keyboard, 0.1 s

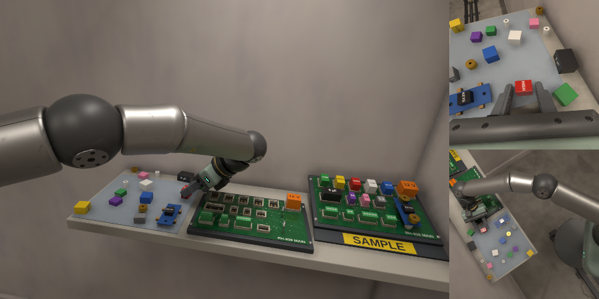R -76 373 629, -67 70 26, 37 1 93, 37. Base. Camera 401, 2 37 93, 100 -6 0

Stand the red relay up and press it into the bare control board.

> r10 k2 l3
